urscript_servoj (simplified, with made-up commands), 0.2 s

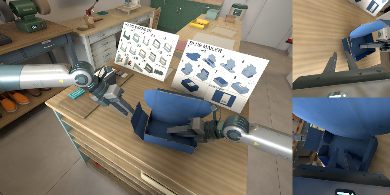R joints 76 50 -95 116 -97 33 -121, 567 -66 27, 20 71 -68, 16 -71 -69, 24. L joints 84 54 -89 117 -90 53 -124, 577 138 85, 19 -55 -81, -15 -83 53, 36. Torso joints 709. Base. Camera 188 2 576, 71 12 -69, 22 -97 6
right: servoj([1.3266, 0.8671, -1.6548, 2.0284, -1.6939, 0.5811, -2.1110])
right: rq_move(207)
left: servoj([1.4578, 0.9393, -1.5578, 2.0476, -1.5704, 0.9176, -2.1648])
left: rq_move(183)
set_torso([0.709])
set_base([0.000, 0.000, 0.0000])

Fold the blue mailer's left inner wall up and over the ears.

right: servoj([1.3147, 0.8568, -1.6638, 2.0162, -1.7069, 0.5800, -2.1065])
right: rq_move(203)
left: servoj([1.3865, 0.9617, -1.5644, 2.0194, -1.5464, 0.8159, -2.2684])
set_base([0.000, 0.000, -0.0002])
